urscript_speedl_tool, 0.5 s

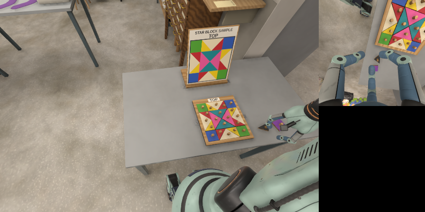R 471 537 199, 0 100 0, 11 0 99, 40, tips 0 -28 147, 25 14 146, -24 14 146. Base. Head -8 60. Camera 722, 0 87 50, 100 0 0

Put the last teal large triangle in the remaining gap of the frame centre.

speedl(in_tool([-0.014, -0.008, -0.008, 0.00, 0.00, 0.00]), a=5)
rq_move(183)
set_thumb([0.000, 0.000, 0.000])
set_index([0.000, 0.000, 0.000])
set_middle([0.000, 0.000, 0.000])
set_base([0.000, 0.000, 0.000])
set_head([0.00, 0.00])
